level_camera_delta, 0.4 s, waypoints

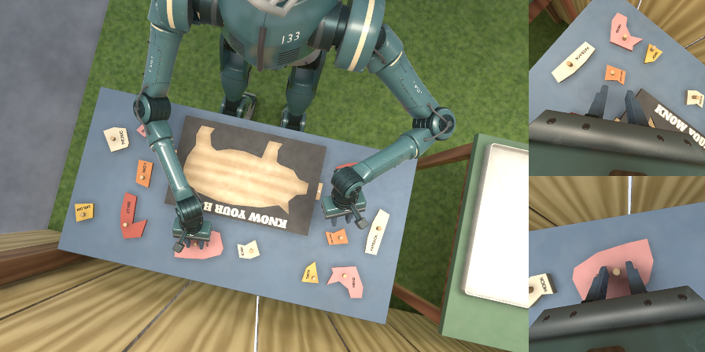R -215 1214 -126, -7 83 -55, -99 0 12, 32. L 230 1098 -45, 10 87 -48, -98 0 -21, 31. Base. Camera 1245, 1 100 8, 100 -1 0

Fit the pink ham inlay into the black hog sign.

R500501499501500501476 L500499499 B500500500
